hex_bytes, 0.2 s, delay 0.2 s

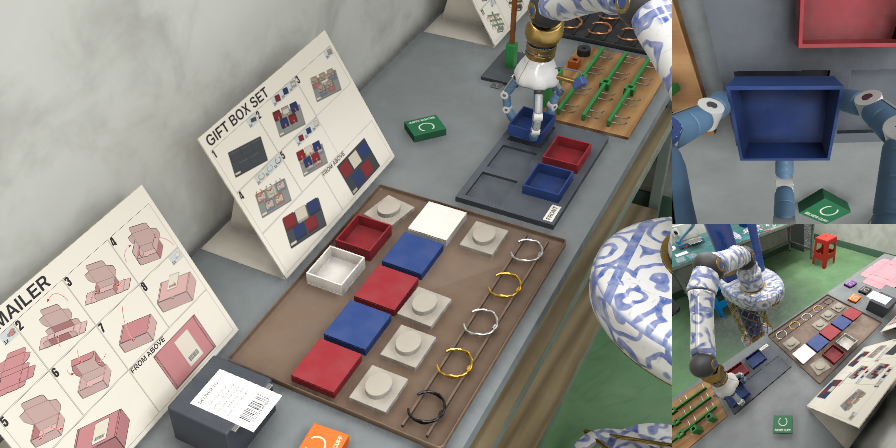R 336 1126 1694, -7 100 -1, -87 -7 -49, 82, tips 0 -54 146, 49 28 147, -31 18 147. Base. Camera 1172, -4 63 77, 100 6 0

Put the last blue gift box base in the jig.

8007FE820800800800870800800800800800800800800800800800800
